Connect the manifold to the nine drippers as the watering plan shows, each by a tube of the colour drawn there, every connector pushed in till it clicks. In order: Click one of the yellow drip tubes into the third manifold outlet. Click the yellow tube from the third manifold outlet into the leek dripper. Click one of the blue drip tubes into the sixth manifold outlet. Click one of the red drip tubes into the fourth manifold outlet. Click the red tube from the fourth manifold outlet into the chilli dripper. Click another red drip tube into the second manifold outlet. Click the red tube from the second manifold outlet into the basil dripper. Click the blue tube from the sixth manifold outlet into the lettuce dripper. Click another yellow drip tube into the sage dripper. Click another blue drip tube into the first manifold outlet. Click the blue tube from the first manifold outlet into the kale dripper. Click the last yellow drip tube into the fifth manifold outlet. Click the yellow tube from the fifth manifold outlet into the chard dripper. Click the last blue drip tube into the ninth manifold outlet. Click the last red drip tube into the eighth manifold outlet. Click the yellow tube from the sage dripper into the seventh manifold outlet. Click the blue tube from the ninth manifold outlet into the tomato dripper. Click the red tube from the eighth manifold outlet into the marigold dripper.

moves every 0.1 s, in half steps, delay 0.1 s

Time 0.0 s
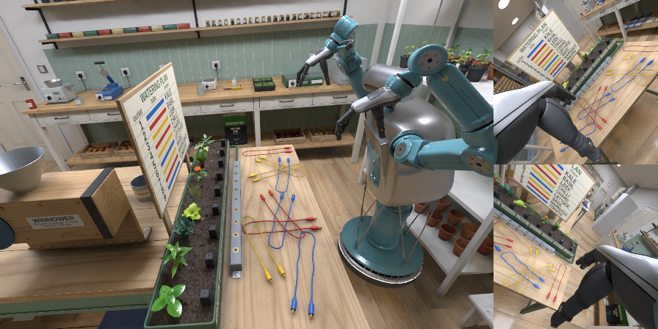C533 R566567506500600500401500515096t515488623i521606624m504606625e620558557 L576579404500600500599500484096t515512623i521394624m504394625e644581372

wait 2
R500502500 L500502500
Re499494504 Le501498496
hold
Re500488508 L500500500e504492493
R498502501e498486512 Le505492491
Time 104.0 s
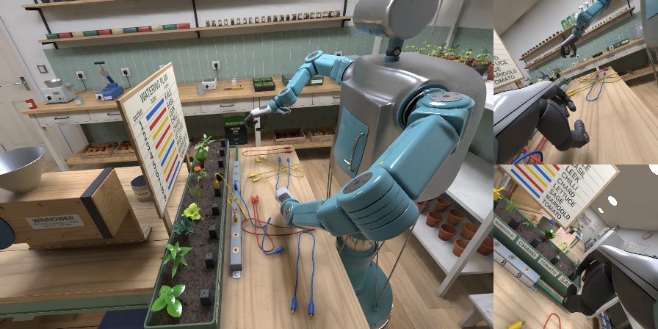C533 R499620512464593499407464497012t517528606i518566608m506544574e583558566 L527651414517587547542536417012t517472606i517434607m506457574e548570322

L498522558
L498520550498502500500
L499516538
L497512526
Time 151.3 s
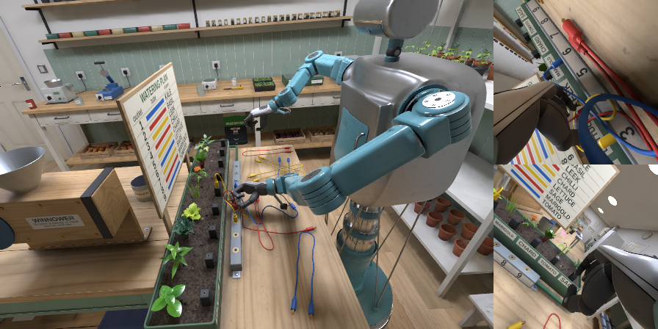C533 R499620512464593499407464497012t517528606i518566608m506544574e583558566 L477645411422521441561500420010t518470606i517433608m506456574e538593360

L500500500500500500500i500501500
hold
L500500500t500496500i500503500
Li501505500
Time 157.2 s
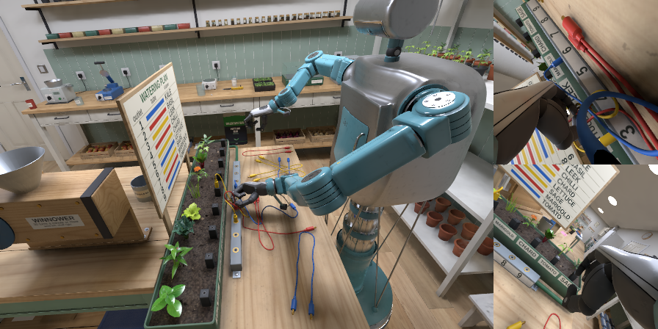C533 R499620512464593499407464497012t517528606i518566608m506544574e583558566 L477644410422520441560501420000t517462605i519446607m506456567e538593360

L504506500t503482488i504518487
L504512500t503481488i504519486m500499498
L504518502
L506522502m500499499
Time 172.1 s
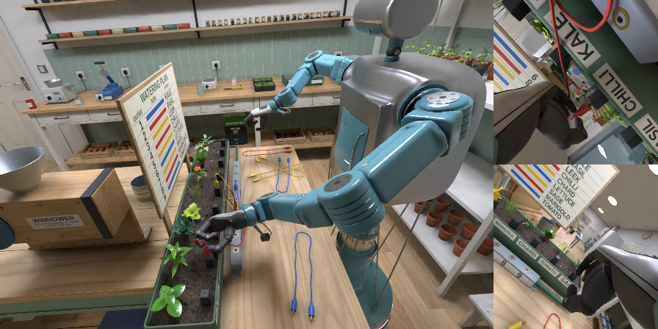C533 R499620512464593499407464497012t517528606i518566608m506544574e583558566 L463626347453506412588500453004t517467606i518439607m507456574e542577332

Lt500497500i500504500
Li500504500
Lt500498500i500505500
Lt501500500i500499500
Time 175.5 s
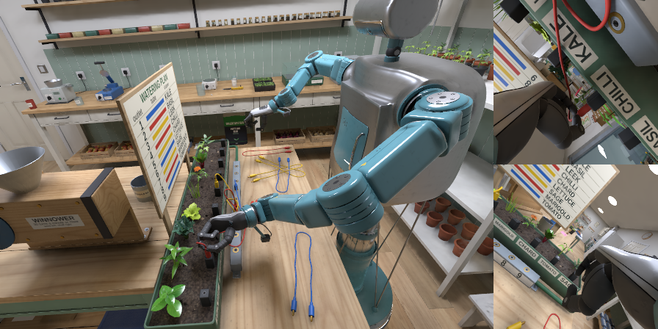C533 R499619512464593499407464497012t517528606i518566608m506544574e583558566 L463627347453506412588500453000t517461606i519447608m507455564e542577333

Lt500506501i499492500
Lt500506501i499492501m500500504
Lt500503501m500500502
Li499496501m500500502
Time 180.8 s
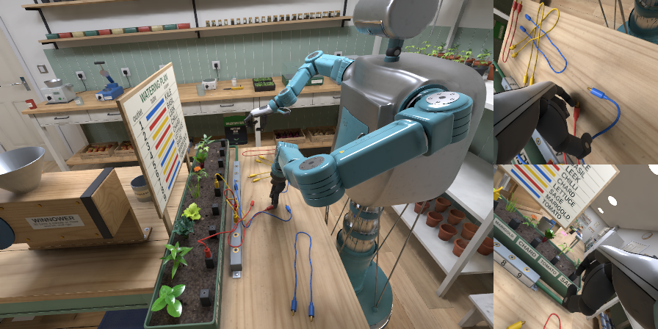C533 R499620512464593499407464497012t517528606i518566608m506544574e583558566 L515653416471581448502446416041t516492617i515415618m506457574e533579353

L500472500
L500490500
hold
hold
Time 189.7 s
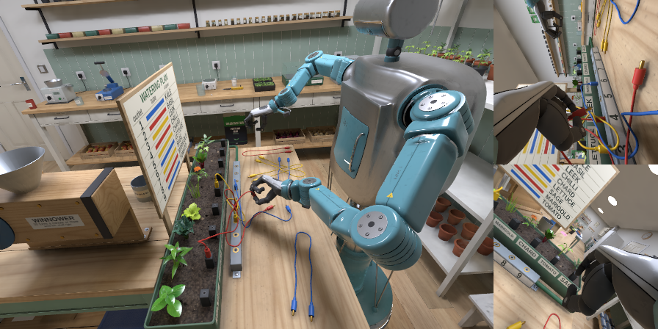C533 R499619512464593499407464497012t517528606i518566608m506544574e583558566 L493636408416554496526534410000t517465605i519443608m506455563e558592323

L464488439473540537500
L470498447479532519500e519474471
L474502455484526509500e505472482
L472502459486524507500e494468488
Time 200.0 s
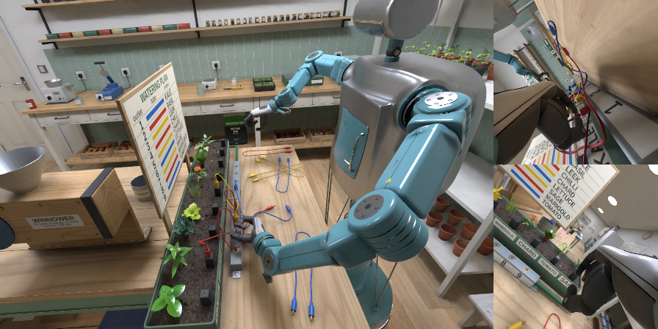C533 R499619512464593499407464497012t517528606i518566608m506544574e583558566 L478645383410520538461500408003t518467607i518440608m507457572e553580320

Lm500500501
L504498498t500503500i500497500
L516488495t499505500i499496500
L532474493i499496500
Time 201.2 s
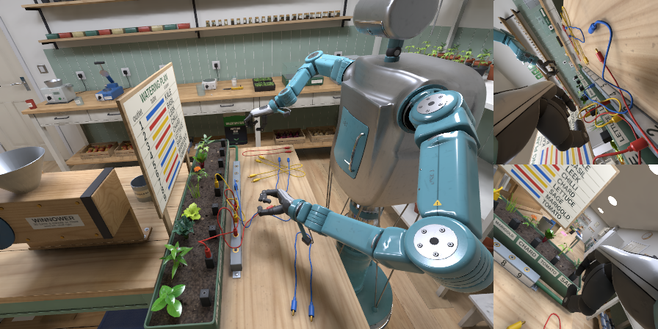C533 R499619512464593499407464497012t517528606i518566608m506544574e583558566 L499632396405526515487511401011t517472606i517435608m507457574e573586309

L520508553514478458500
L518514553514476444500
L514522551514478436500e431484537
L512528544512478434500e430478539
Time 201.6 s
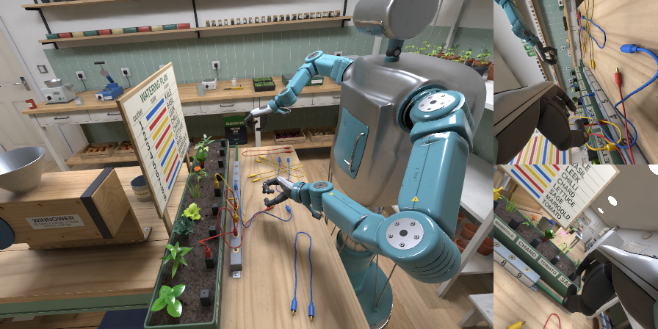C533 R499620512464593499407464497012t517528606i518566608m506544574e583558566 L505636408421561504512522403010t517471606i517435608m507457574e562587316

L507530536511480432500e436474540
L505534530511480432500e440470540
L501538526511482432500
L499542522509482430500
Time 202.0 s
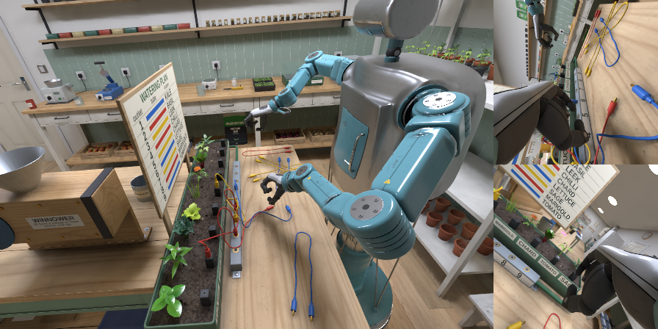C533 R499620512464593499407464497012t517528606i518566608m506544574e583558566 L507643414453588500533518408010t517471606i517435608m507457574e552583323

L497542518506484436500
L498542512504486444500
L498538506504490458500
L498532504503492474500
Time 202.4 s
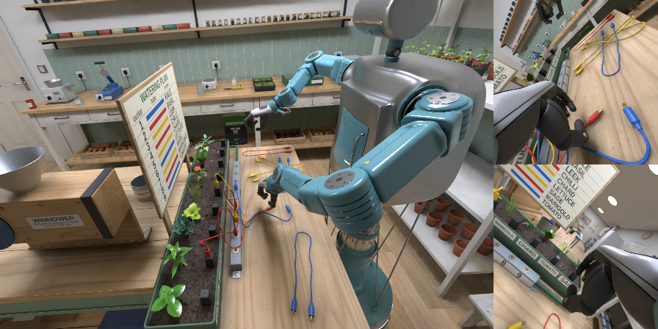C533 R499620512464593499407464497012t517528606i518566608m506544574e583558566 L508653418494600501548504412010t517471606i517435608m507457574e541575332

L500522502500496488500
hold
L500502500500500498500
hold
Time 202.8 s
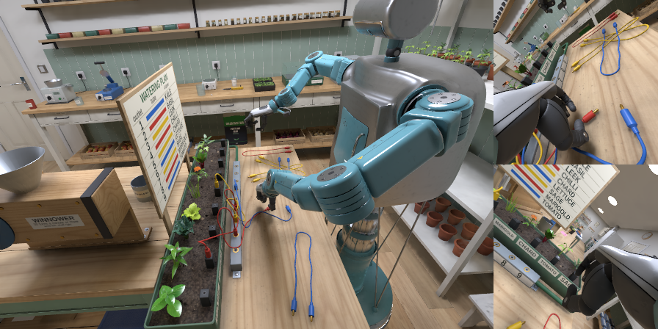C533 R499620512464593499407464497012t517528606i518566608m506544574e583558566 L508656418503600502550500414010t517471606i517435608m507457574e539575336

hold
L504506500
L508512502500502500500
L508524502
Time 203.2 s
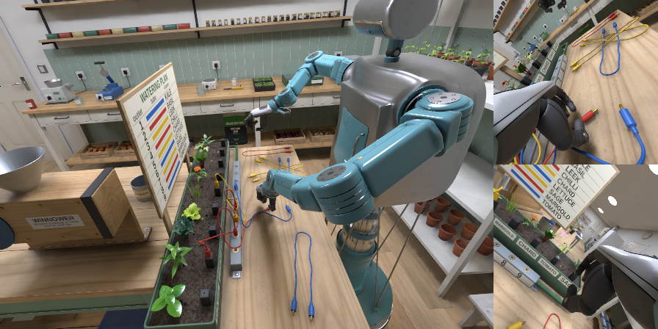C533 R499620512464593499407464497012t517528606i518566608m506544574e583558566 L509657418503600502550500414010t517471606i517435608m507457574e539575336

L504532502500502502500
L500530500
L500520500500502500500
L500512500
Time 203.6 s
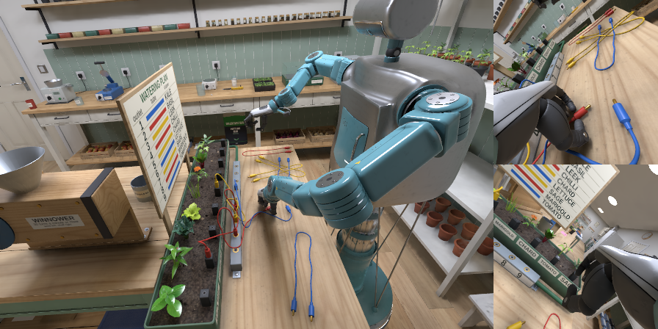C533 R499620512464593499407464497012t517528606i518566608m506544574e583558566 L509663418503600502549500413010t517471606i517435608m507457574e540579337

L500504500t500498500i500503500
Lt500496500i500505500
L502500500t500496500i501505500
Lt500497500i501505500
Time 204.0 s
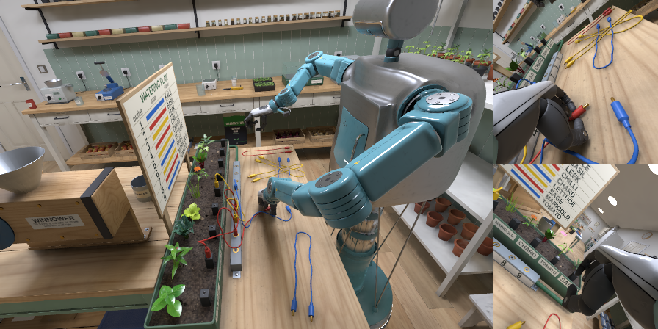C533 R499620512464593499407464497012t517528606i518566608m506544574e583558566 L509664419503600502549500413006t517469606i518438608m507457574e539579337

Lt500498500i501505500
Lt500501500i500501500
L500500500t501495497i501506496m500500499
Lt502487493i503512492m500500497
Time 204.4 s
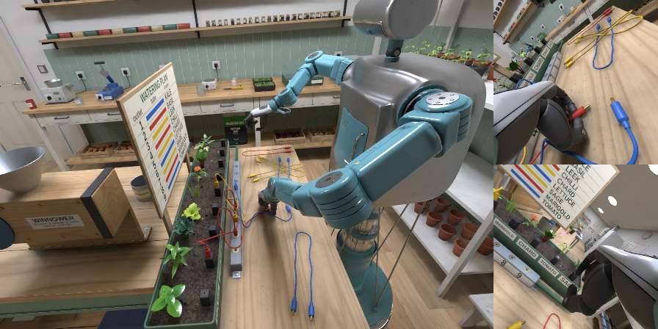C533 R499620512464593499407464497012t517528606i518566608m506544574e583558566 L510664419503600502549500413003t517468607i518441608m507457574e539579337

Lt502482490i503516489
Lt502484491m500500497
Lt503483491i499517490m500500497
Lm500500497
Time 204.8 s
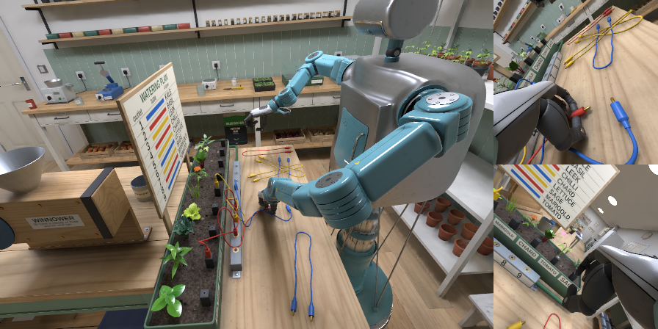C533 R499620512464593499407464497012t517528606i518566608m506544574e583558566 L510664419503600502549500413000t517465605i520443607m507457570e539579337

Lm500500497
Lm500500497
L500498500t504482489i504519487m500500497
L494486508t504478486i505522484m500500497
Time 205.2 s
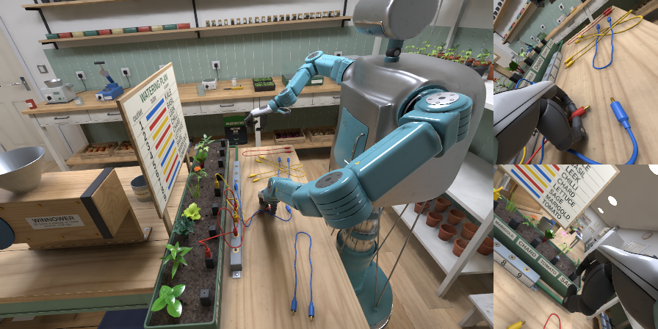C533 R499620512464593499407464497012t517528606i518566608m506544574e583558566 L510664419503600502549500413000t517465605i519443608m507457566e539579337

L485470515500500502500t504477485i505524483
L475446527496500508500m500499498e483470515
L463424533491500516500t504477485e479460519
L453406526489500524500e479450517
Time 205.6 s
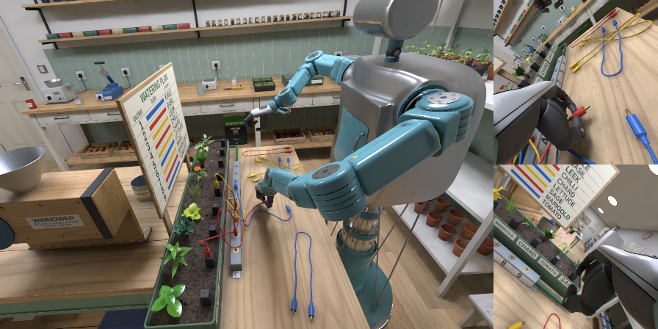C533 R499619512464593499407464497012t517528606i518566608m506544574e583558566 L505656423499600500549500413000t517464605i519443608m507456563e537576339

L445394514489498528500e484442509
L442392492487498532500
L443396470485498533500
L446408444483498535500
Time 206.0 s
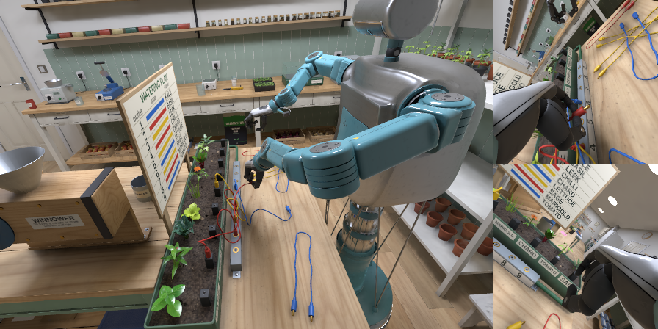C533 R499620512464593499407464497012t517528606i518566608m506544574e583558566 L493633423478597491549503413000t517464605i519443608m507456563e534564341

L449420424483498537500
L453436408482498539500i505524481m500499500e534468441
L460448398482498539500e542478436
L464460391481498539500e551496432
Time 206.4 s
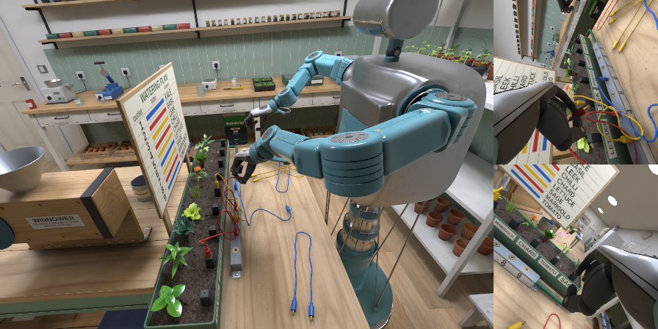C533 R499619512464593499407464497012t517528606i518566608m506544574e583558566 L481617406452585479549506413000t517464605i519443608m507455563e539555332

L466470387480498541500e557510432
L468478383482498541500e563516434
L472486381482498539500
L475492379481498539500
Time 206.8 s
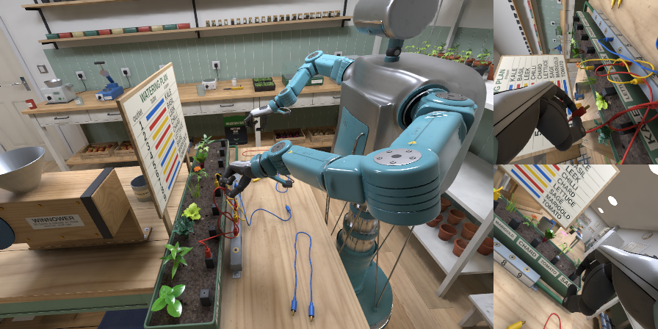C533 R499620512464593499407464497012t517528606i518566608m506544574e583558566 L473610381430564468548509413000t517464605i519443608m507455563e551556317

L477500377481498539500
L477508375482498539500
L477514375485498537500e563536468
L481524375485498535500e549534480
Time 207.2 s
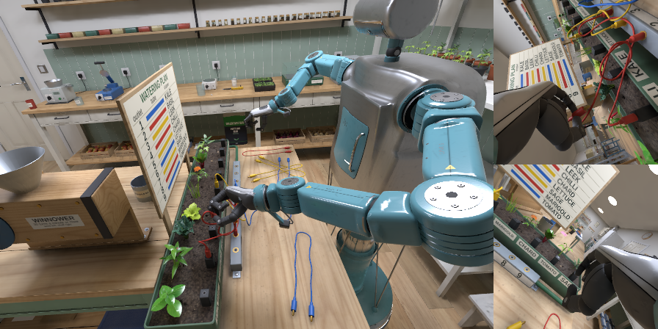C533 R499620512464593499407464497012t517528606i518566608m506544574e583558566 L468609354416537460547512412000t517464605i519443608m507455563e566564306

L483532377485498533500e536536489
L484546389485500527500e520536499
L487556407487500524500
L492556442493500516500
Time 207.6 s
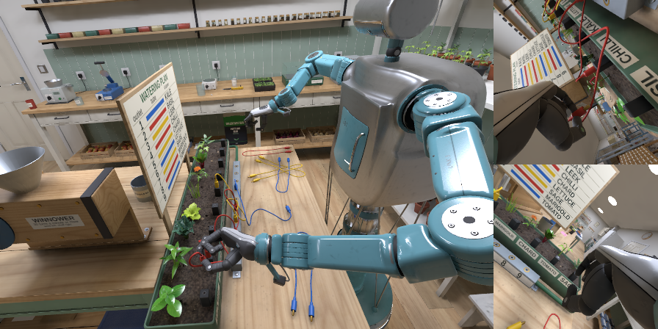C533 R499619512464593499407464497012t517528606i518566608m506544574e583558566 L464616329411514457545512412000t517464605i519443608m507455563e574571304

L497548472496500510500
L498528490498500504500
L500512498t505477486
hold
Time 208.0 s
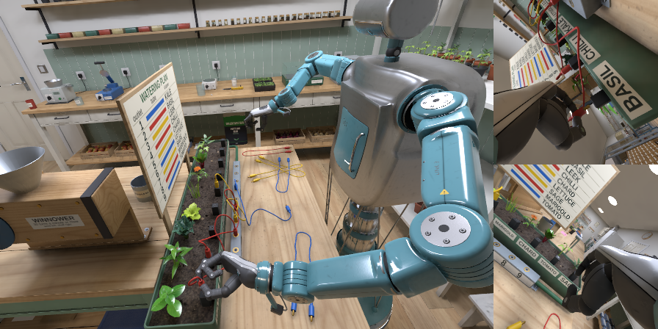C533 R499620512464593499407464497012t517528606i518566608m506544574e583558566 L463624322410507457544513411000t517464605i519443608m507455563e571577306

hold
L498502502494500500500
L498504502488500498500
L498508502490500498500
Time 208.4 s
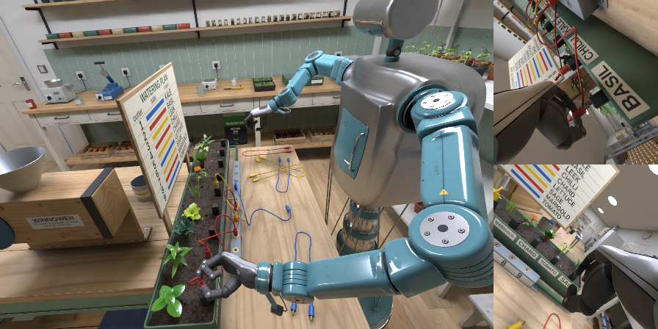C533 R499620512464593499407464497012t517528606i518566608m506544574e583558566 L463625323410506456544510411000t518464605i519443608m507455563e571578307

L500508502
L500510500
L500510500
L502514502
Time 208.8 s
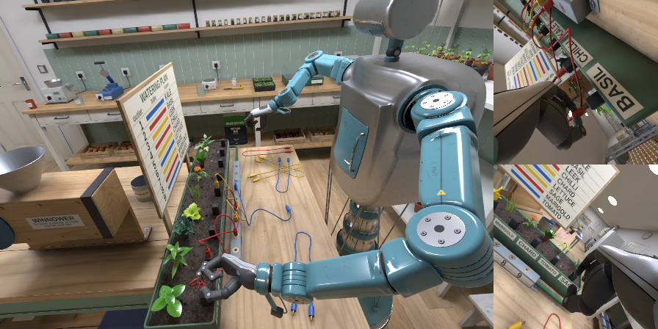C533 R499620512464593499407464497012t517528606i518566608m506544574e583558566 L463627323410505456544507411000t518464605i519443608m507455563e570578307

L502520502500500498500
L502522500500500496500
L502524500500500494500
L502520500
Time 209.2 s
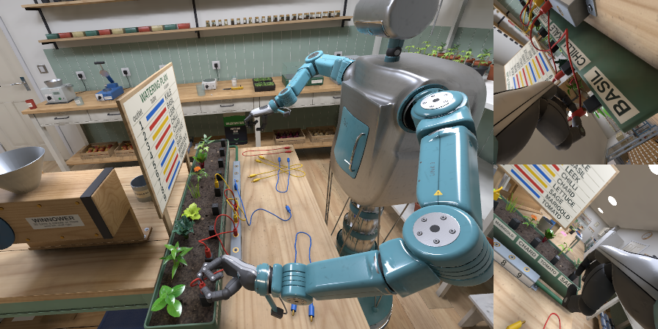C533 R499620512464593499407464497012t517528606i518566608m506544574e583558566 L463628323410505456544507411000t516464605i519443608m507455563e570579308

hold
L502510498
L502504498500500500500
L502502498
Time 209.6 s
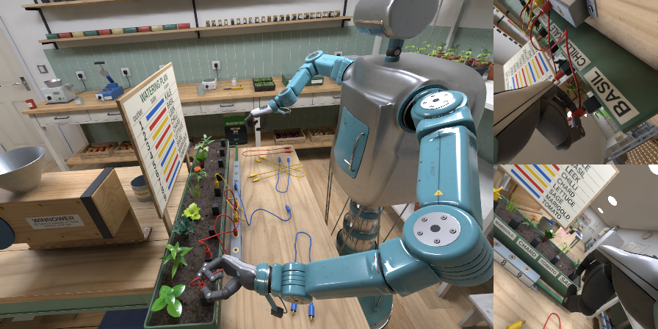C533 R499620512464593499407464497012t517528606i518566608m506544574e583558566 L463628323410506456544507411000t516464605i519443608m507455563e570579308

hold
hold
L500500500
Li506524480
hold
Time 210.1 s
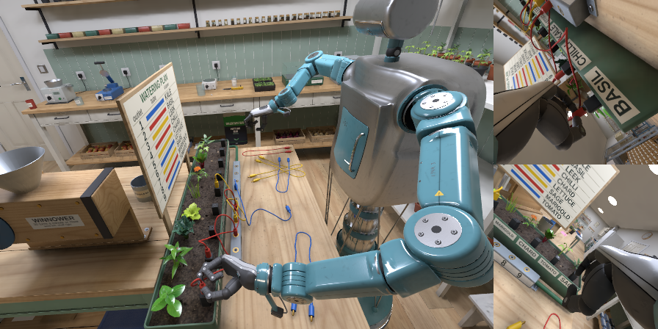C533 R499620512464593499407464497012t517528606i518566608m506544574e583558566 L463628323410506456544507411000t517464605i519443608m507455563e570579308

hold
Lt505480489i505521484
Lt502491496i502510494
Lt500501500i500501500
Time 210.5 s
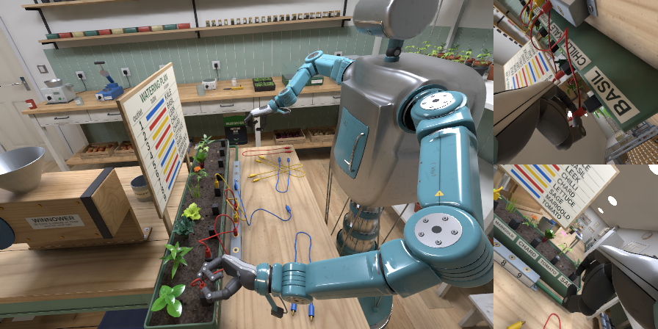C533 R499619512464593499407464497012t517528606i518566608m506544574e583558566 L463628323410506456544507411001t517465606i518443608m507455563e570579308

Li500499500
Lt500501500i500499500
Lt500502500i500499499
hold
Lt500501499
